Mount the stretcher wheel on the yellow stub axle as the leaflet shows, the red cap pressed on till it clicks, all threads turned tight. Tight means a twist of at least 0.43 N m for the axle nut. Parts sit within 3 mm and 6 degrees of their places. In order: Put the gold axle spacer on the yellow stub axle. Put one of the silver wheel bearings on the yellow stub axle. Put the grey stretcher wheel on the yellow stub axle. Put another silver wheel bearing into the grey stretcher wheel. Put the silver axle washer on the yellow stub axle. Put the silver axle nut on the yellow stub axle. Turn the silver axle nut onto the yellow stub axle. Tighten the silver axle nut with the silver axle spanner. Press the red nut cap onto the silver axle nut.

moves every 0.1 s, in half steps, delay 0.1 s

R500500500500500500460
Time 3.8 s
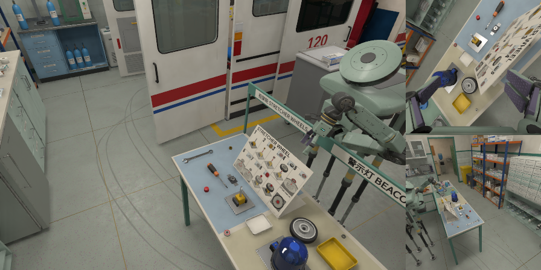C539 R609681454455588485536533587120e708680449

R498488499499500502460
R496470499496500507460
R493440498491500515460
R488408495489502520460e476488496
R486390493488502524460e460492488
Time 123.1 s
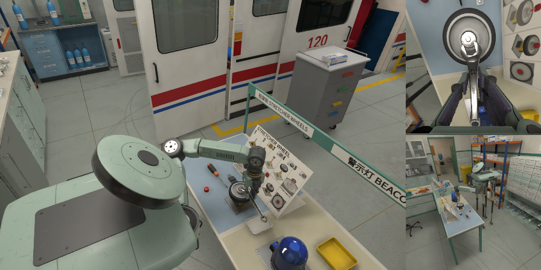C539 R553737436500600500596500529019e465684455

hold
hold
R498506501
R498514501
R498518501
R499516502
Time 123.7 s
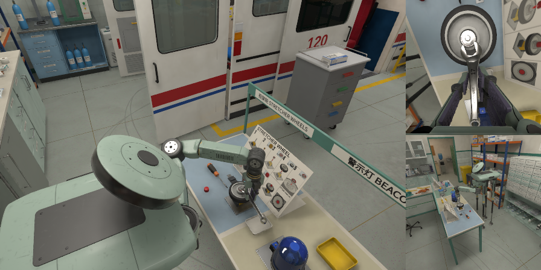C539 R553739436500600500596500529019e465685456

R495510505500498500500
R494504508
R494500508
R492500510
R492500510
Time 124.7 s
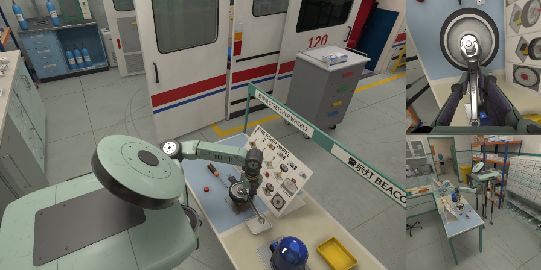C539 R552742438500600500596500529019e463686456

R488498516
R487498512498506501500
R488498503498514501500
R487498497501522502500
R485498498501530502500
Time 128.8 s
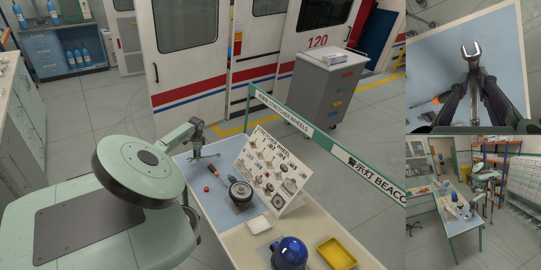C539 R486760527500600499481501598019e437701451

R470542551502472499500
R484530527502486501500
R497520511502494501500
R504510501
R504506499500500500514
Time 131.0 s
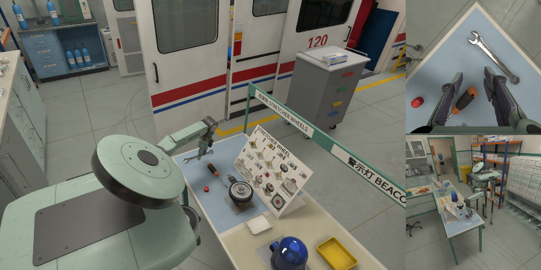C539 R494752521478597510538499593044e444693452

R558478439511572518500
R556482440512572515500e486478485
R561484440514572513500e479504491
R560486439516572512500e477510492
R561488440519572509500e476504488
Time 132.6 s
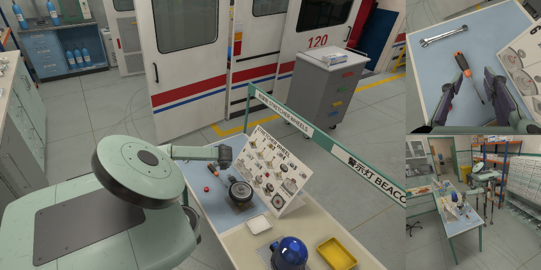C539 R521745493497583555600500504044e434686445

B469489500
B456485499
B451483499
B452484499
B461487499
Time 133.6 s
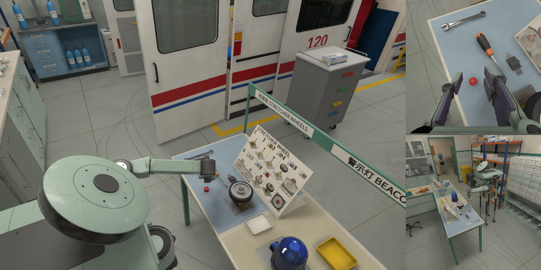C539 R502745473498584555600500504044e414686424

hold
hold
R500512500
R500528500
R498550501
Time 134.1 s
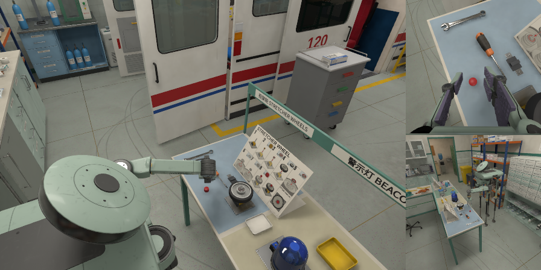C539 R502747473497583555600500504044e414687424

R498564501502500499500
R498558499
R499540498
R500518500
hold
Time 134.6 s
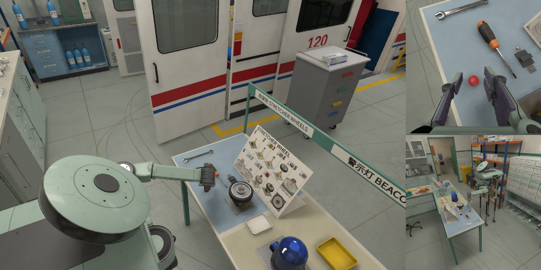C539 R501759473497583556600500504044e414693427

hold
hold
R500508500
R502518499
R502528499
R500532500
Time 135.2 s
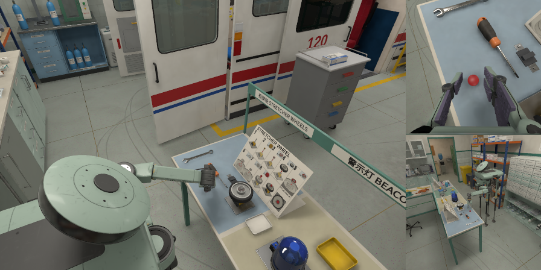C539 R501762473498583556600500504044e415694427

R499530498
R499522498
R500514500
R500508500
hold
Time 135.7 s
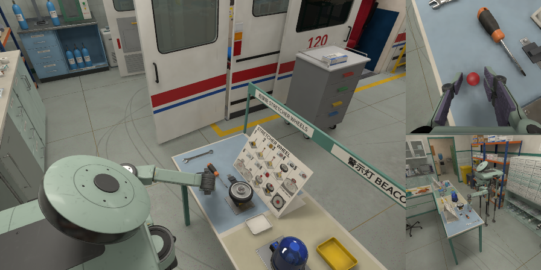C539 R501768473497583556600500504044e415698428

R500500500
R500500500500500500471
hold
R500500500
hold
hold
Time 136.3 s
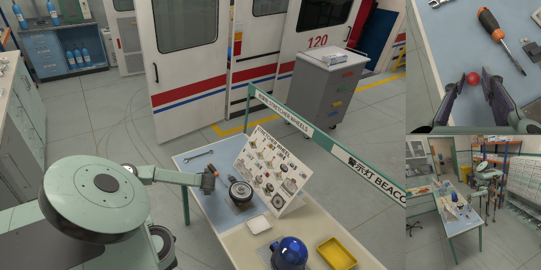C539 R501768473498583556600500504032e415698429

hold
hold
hold
hold
hold
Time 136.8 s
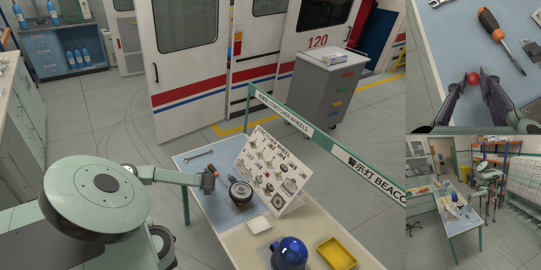C539 R501768473498583556600500504027e415698428

R500484500
R502466499500502500500
R514448490500510500500
R529438478500520500500
R547432465500528500500
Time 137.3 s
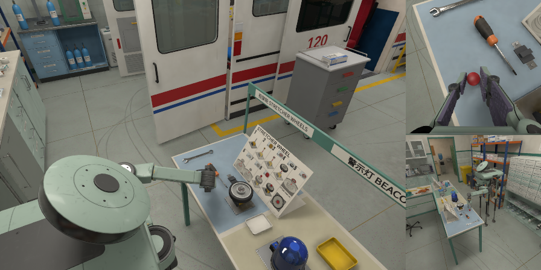C539 R503760471500583556600500499027e415695427

R562430459500532500500
R573432454500536500500
R576438451500536500500
R578442450500536500500e533498516
R578448452500536500500e540516525
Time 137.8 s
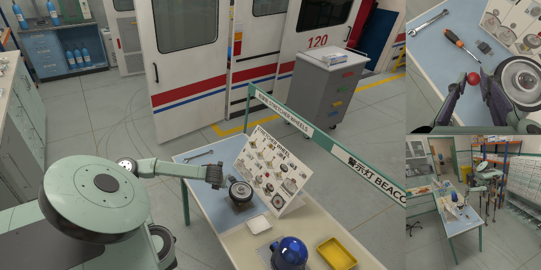C539 R520743459517583553595500470027e419687427

R582454451500536500500e546512525
R583462453500534500500
R564474462500526500500
R545486474499518498500
R522496488
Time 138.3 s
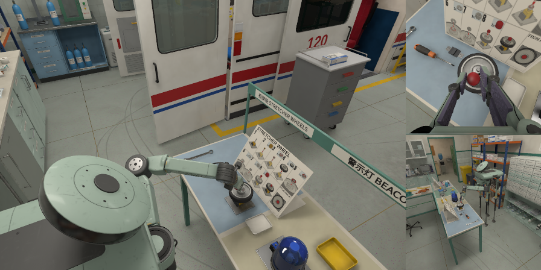C539 R539733448530583547583501445027e431688432

hold
hold
hold
R508502514
R515506527
R518508528
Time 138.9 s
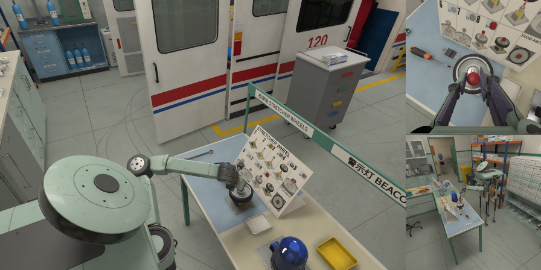C539 R542733448532583546582500443027e433688433

R512510522
R504514509
R502518501
R500520500
R500522500
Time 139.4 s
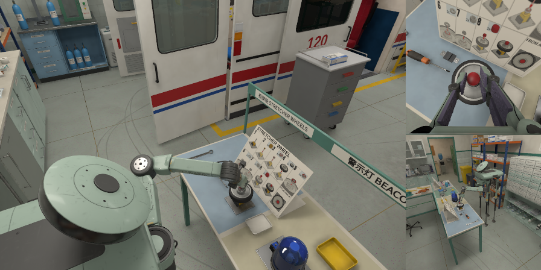C539 R544736452532583546582500443027e435690435

R500522500
R500520500
R500522500
R500526500
hold
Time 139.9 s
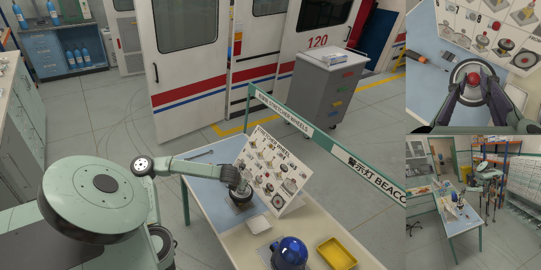C539 R544739452533582547582500443027e435692435

hold
R499516502
R499508502
R498500501
R500494500
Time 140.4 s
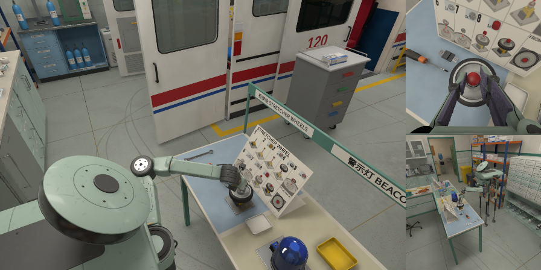C539 R544739452533582546582500443027e435692435

R500492500
hold
hold
R498492501500500500518
hold
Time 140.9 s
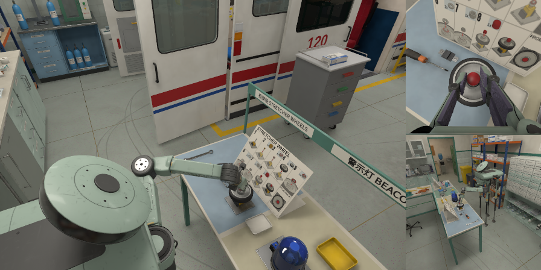C539 R545739452532583546582500443027e435691435

hold
hold
hold
hold
R500492500
R500478500
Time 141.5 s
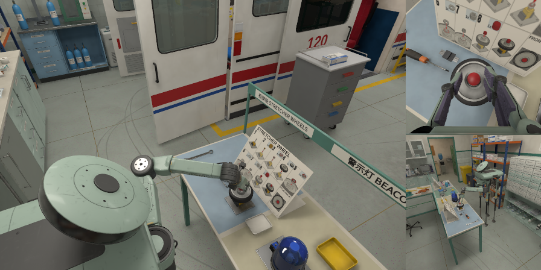C539 R544738453532583546582500443045e435691435

R497464495500500500540
R488458485500500500540
R476450471502500499540
R464440458500500500540
R458430449e474486486
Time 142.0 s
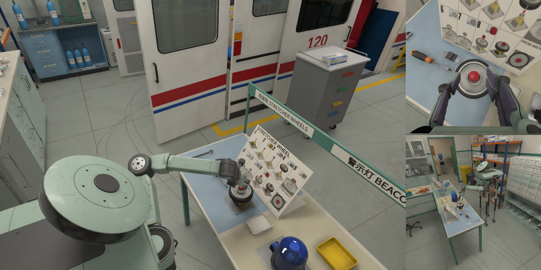C539 R542729449532583546582500443057e433687433

R458424449501500502500e480498493
R464434458e486496493
R473452470
R485474483
R494490493
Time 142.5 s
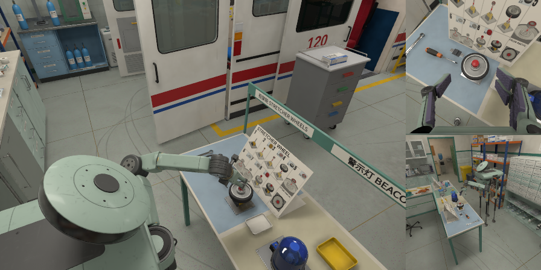C539 R532712438532583546582500443090e427684430

hold
hold
hold
hold
hold
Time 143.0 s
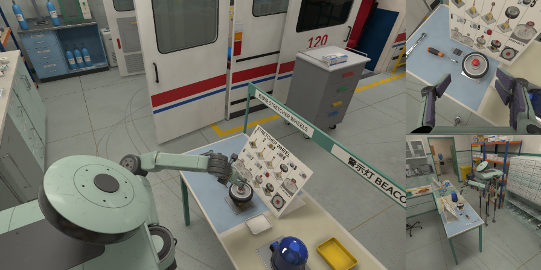C539 R531711437532583546582501443090e427683429

hold
hold
hold
hold
hold
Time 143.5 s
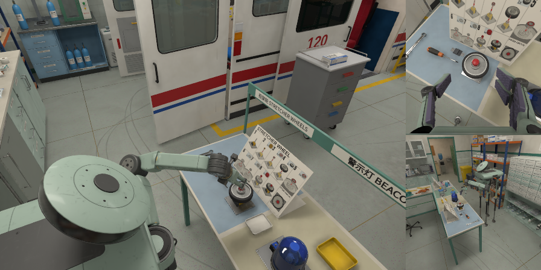C539 R531711437532583546582501443090e427683429

done
